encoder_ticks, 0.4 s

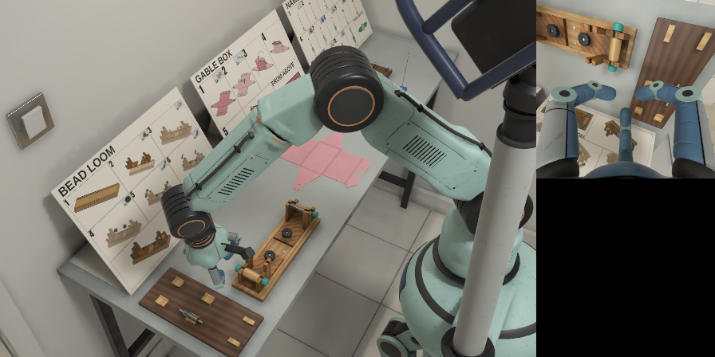R joints -38 38 94 -21 55 -21, 415 259 114, 0 -29 -96, 30 91 -28, 31, tips 0 -23 133, 20 11 133, -20 12 133. Torso joints 291. Base. Camera -47 796 1070, 38 -60 -71, -85 -53 0
1620,2482,3115,1806,2677,1812,31,0,-23,133,20,11,133,-20,12,133,291,0,0,2048

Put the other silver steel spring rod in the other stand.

1612,2536,3043,1923,2598,1590,30,0,-23,133,20,11,133,-20,12,133,291,0,0,2048
